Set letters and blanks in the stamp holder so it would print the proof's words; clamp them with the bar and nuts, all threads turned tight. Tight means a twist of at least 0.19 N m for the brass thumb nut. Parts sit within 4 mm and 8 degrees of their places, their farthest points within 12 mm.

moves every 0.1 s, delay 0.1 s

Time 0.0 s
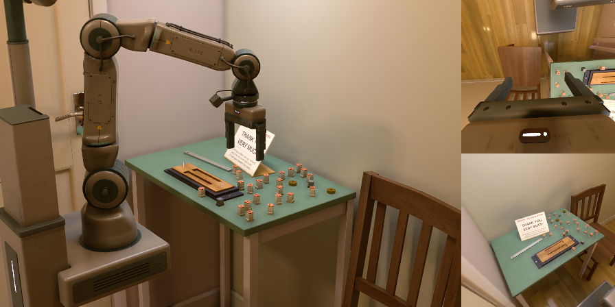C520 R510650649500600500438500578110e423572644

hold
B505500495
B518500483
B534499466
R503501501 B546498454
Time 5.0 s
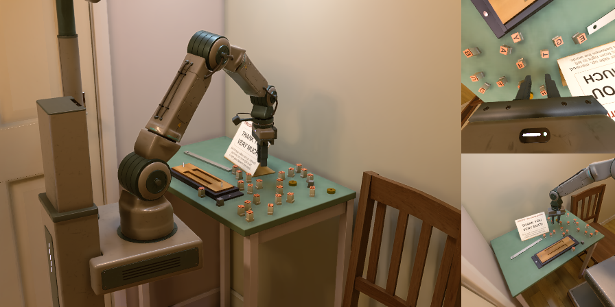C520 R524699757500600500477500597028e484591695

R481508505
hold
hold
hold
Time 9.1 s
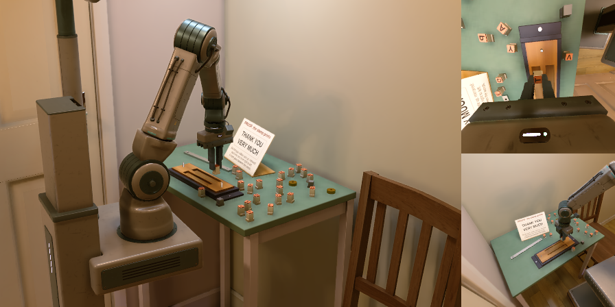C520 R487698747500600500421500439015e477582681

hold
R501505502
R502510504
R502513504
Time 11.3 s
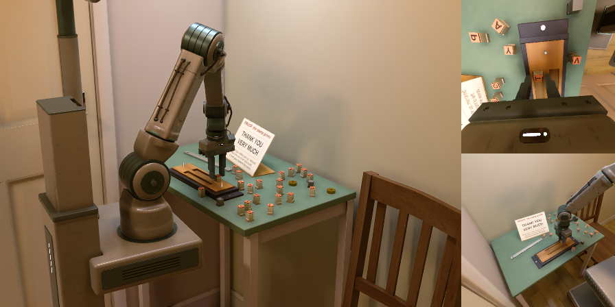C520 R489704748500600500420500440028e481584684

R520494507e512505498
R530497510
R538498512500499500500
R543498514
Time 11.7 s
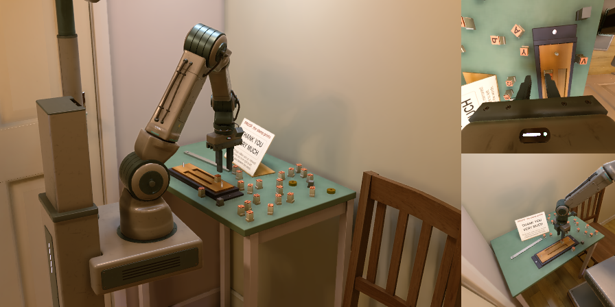C520 R497700750500600500421500439028e484586683

R544499515500499500500
R545499515500499500500
R545500514500499499500
R545501514500499499500
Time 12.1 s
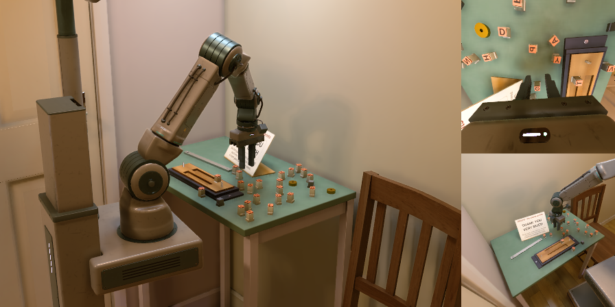C520 R516700757499600500422499438028e495593686

R543503515500499500500
R540504514500499500500
R533505511
R524506508501499499500
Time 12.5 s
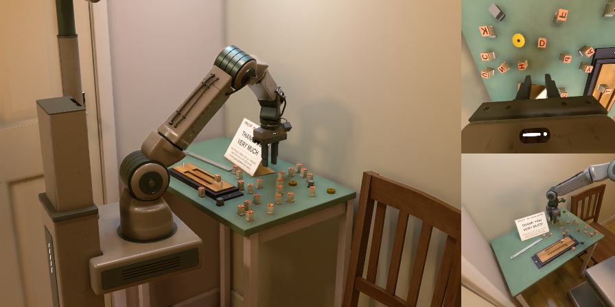C520 R534701762499600499423499437028e504603690

R515506505
hold
R501500501
hold
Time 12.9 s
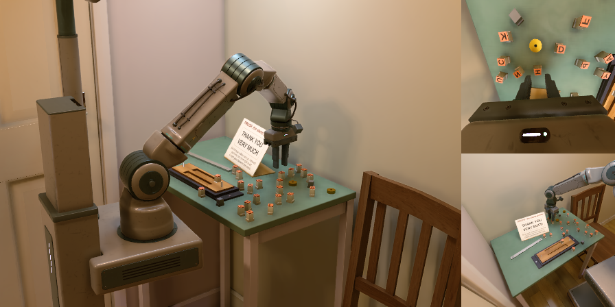C520 R542703765500600500423500436028e507607692

hold
R501505498
R502511497500499500500
R502515497
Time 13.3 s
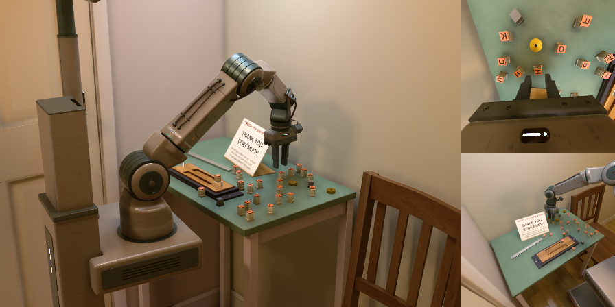C520 R542704765500600500423500436028e507607692

R501516499
R500513500
R500509500
R500504499
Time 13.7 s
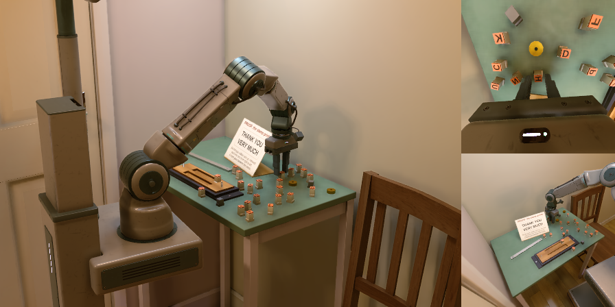C520 R542710764500600500424500435028e509610693

hold
R500500500
hold
R500500500500500500484
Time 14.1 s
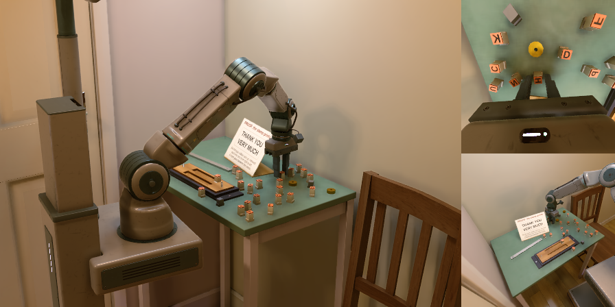C520 R542711764500600500424500435028e509610693

hold
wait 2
R500499500
R500492500
R500483500
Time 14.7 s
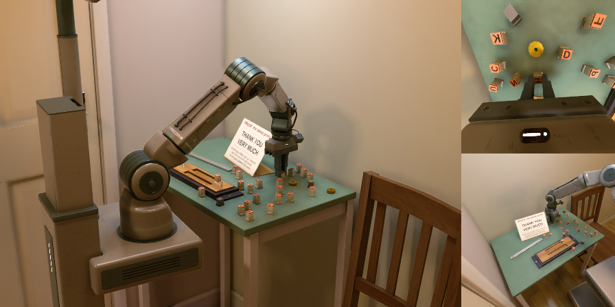C520 R542711764500600500424500435015e509610694

R499476500
R498474500
R492480498
R484488496e493489492
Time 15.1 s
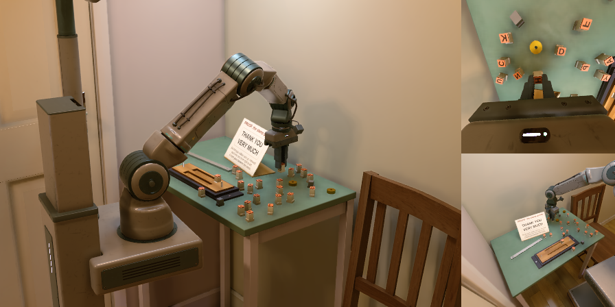C520 R542701764500600500424500435015e506605691

R473493493
R464494491500501500500
R457495490500502500500
R453497490
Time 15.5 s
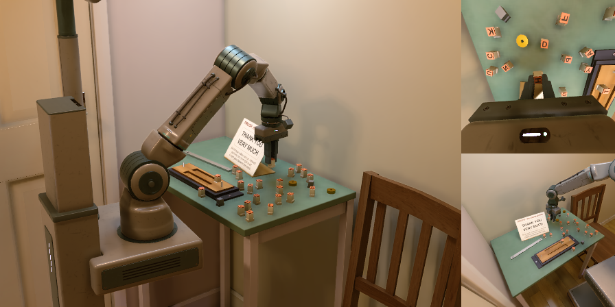C520 R531698761500600500423500436015e502600688

R452499489500501501500
R452499489
R452500489499502500500
R452500489
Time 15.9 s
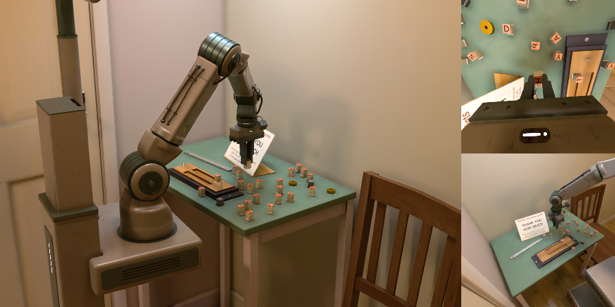C520 R511697757500600501422500437015e491591685

R455501490500501500500
R461501491
R470501493500501501500
R479501495
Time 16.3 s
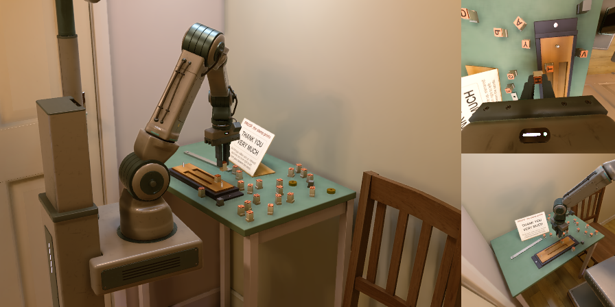C520 R491698753501600500421501439015e481584684

R489501498
hold
hold
hold
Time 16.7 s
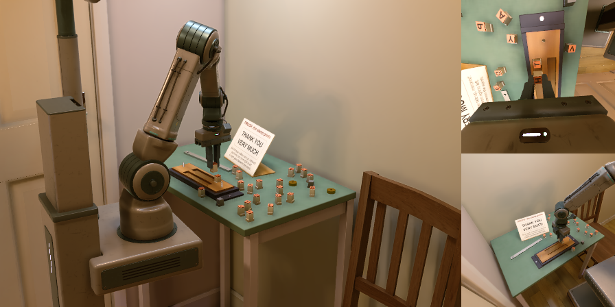C520 R485698751500600500421500439015e478583683

R501505499
R501510499
R501513499
R500514499
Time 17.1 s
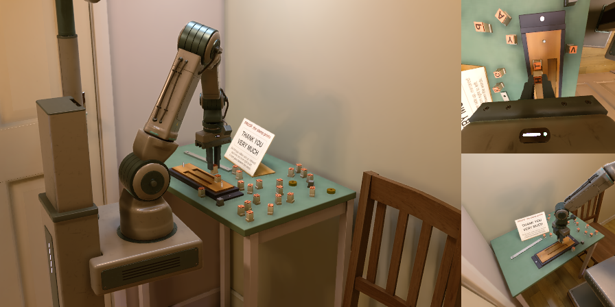C520 R486700751500600500421500439015e479584684

R500512499
R501510499
R501507500
R501504499
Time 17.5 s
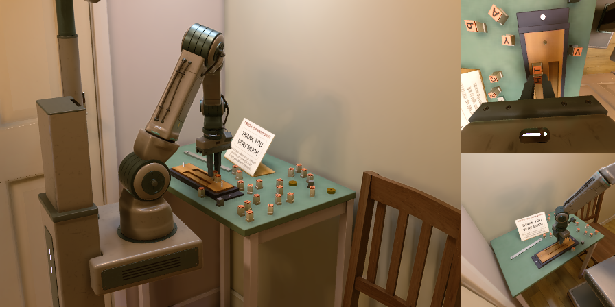C520 R486705751500600500421500439015e481586687

R501502499
R501501499
hold
hold
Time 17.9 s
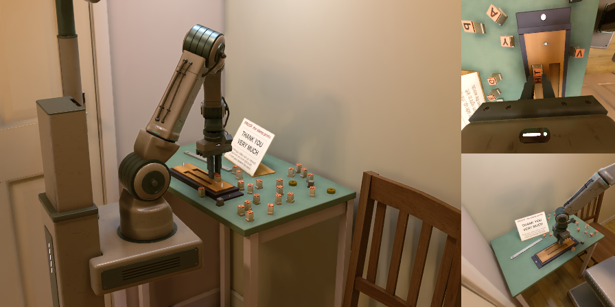C520 R486707751500600500421500439015e482586687

R501500500500500500513
hold
hold
hold
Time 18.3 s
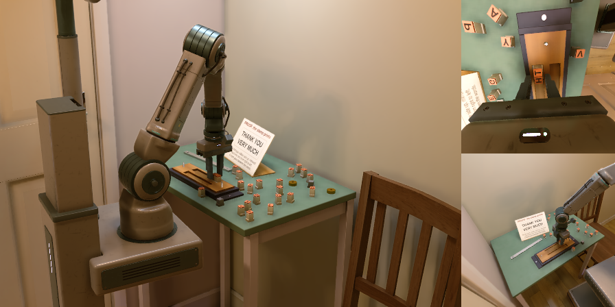C520 R487707751500600500421500439028e482586687

R499498500
R499490499
R501483499
R509484495500495500500
R518490491500487500500
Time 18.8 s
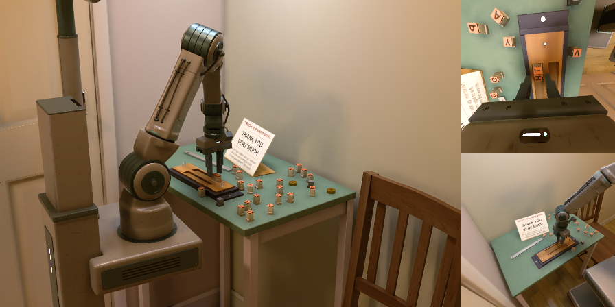C520 R487703750500600500421500439028e480585685

R530495484500478500500e515501481
R539498479500472500500
R545501476499469500500
R543503478499469500500
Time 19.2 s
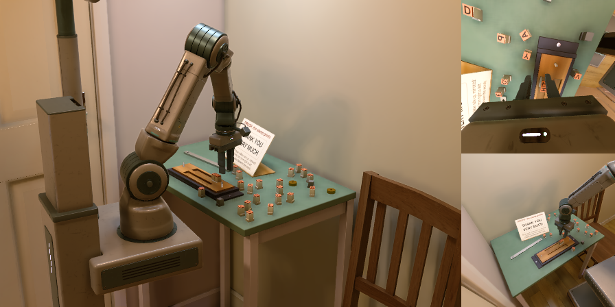C520 R499700744500600500442500419028e486585677

R534506483500475500500
R524509487500483500500
R512507494500491500500
hold
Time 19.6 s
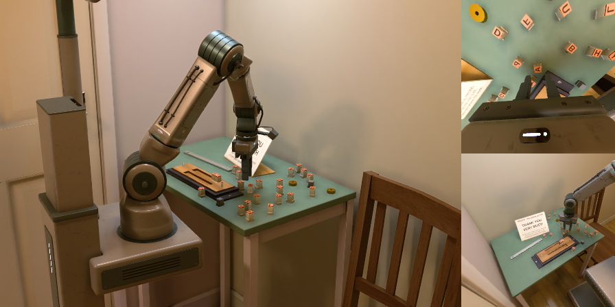C520 R514702736500600500475500403028e494588670

R500500500
hold
R500501500
R500505500
R500511500500499500500
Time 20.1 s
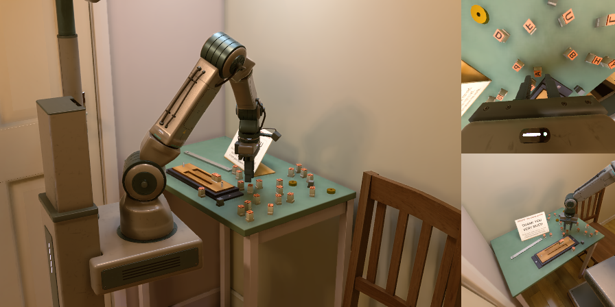C520 R515703736500600500477500403028e495589670

R500515500
R500516500
R500512500
R500509500
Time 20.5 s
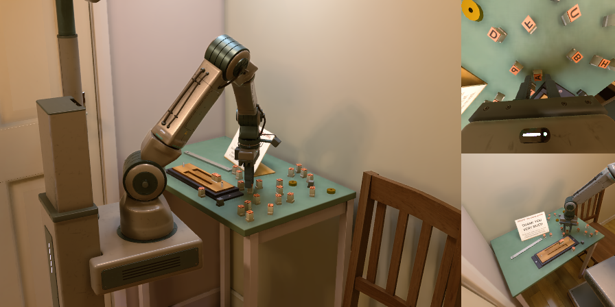C520 R515709736500600500478500402028e498591672

hold
hold
hold
R500500500500500500484
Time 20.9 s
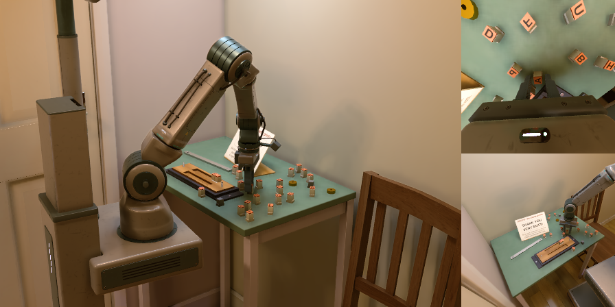C520 R515711736500600500478500402028e499592673

hold
hold
hold
R500498500
R500492500
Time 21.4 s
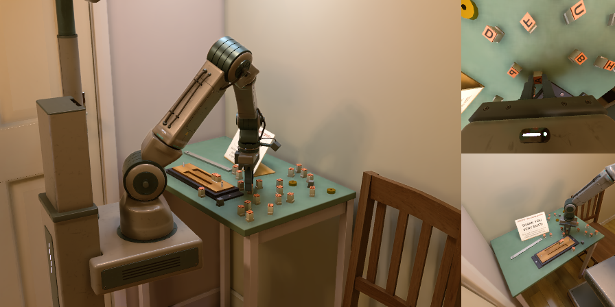C520 R515711736500600500478500402015e499593673

R500484500
R500477500
R499474500500501500500
R493479504500504500500
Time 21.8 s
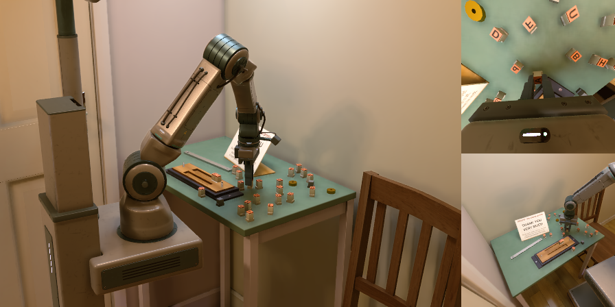C520 R515705736500600500478500402015e496590671

R486487508500509500500
R476493514500516500500
R468495519500521500500
R462497523500524500500
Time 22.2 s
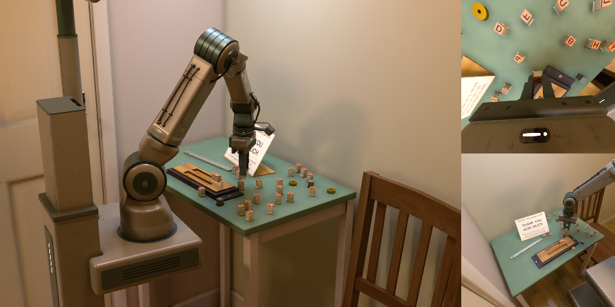C520 R509699739500600500465500406015e490586672

R460499524500526500500
R461500523500525500500
R464500520501523500500
R473501516501518500500
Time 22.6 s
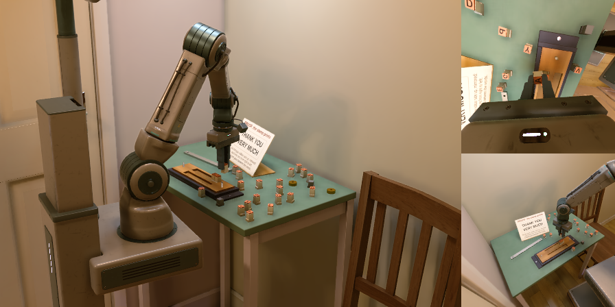C520 R492698749500600500434500425015e482584681

R481502511500513500500
R491502506
R497500502500502500500
hold
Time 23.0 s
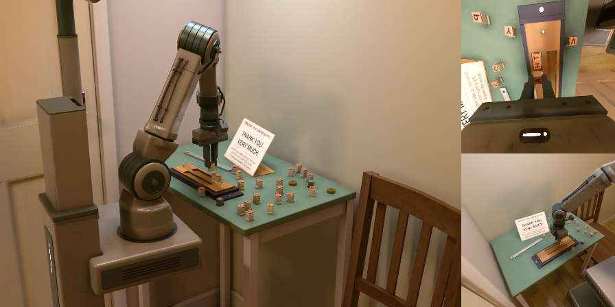C520 R483699755500600500420500440015e479584686

hold
R501505499
R501510499500499500500
R501513499
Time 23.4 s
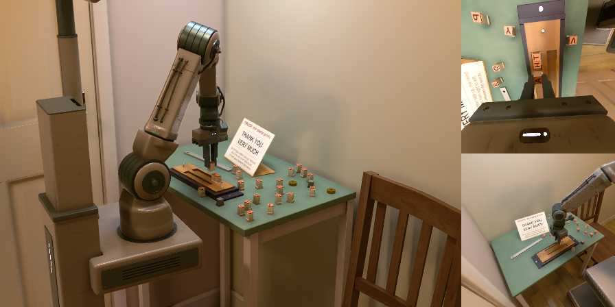C520 R483699754500600500420500440015e479584687

R501514499
R501512499
R501509499
R501507499
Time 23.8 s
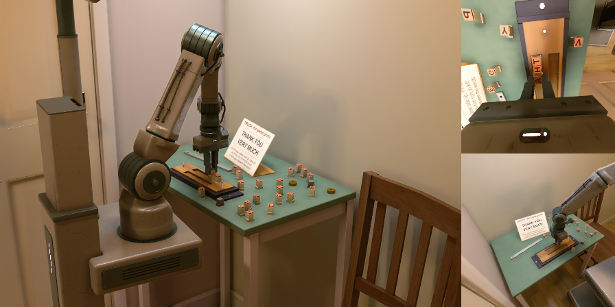C520 R484705754500600500420500440015e481586689

R501505499
R501503499
R501501499
hold
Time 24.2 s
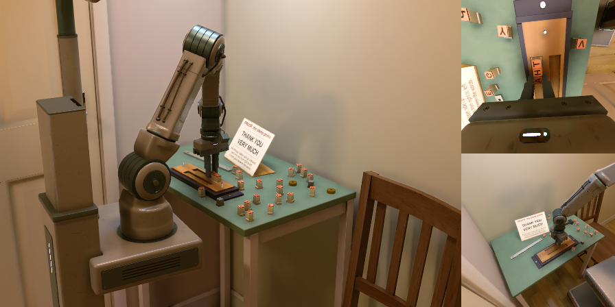C520 R484707754500600500420500440015e482587690

R501500499500500500500
hold
hold
R501500499500500500513
hold
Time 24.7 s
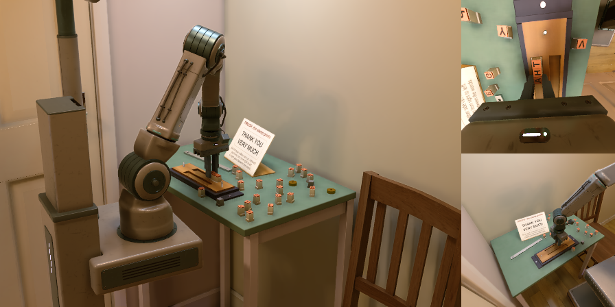C520 R484707754500600500420500440016e482587690

R500500500
hold
R500494500
R500484500
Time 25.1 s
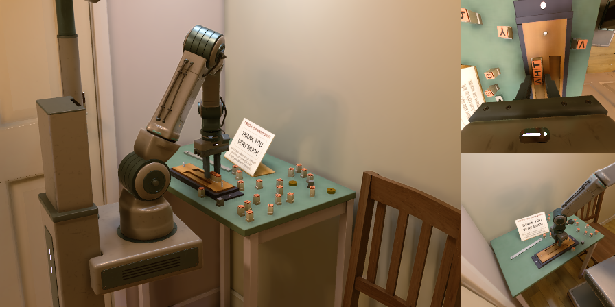C520 R484707754500600500420500440028e482587690

R503482499500502500500
R511488499500505500500
R522494498499508501500
R532497498499512501500
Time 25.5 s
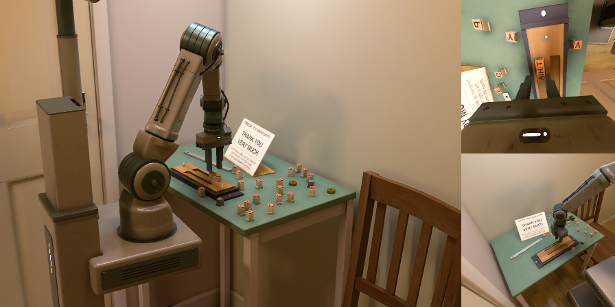C520 R487701753500600500418500443028e480585687

R541497498500516501500
R546498498500518501500
R548499498499519501500e521511498
R549499500500519501500
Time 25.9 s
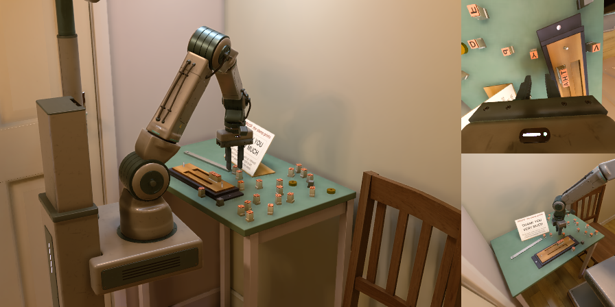C520 R505700753498600499406498465028e486587685

R549499502500519501500
R548500503500519500500
R548501506500519500500
R548501509500519501500
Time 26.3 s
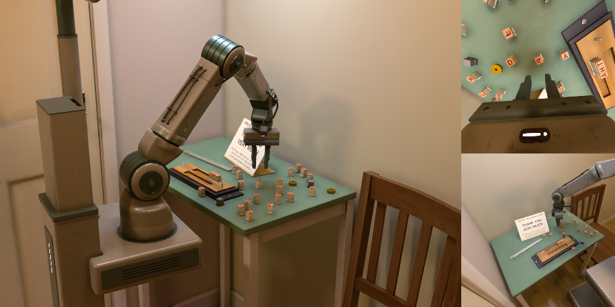C520 R527700754496600500400496493028e495593686

R547502513500519501500
R545503518500519500500
R538504524500518500500
R528505531501516500500
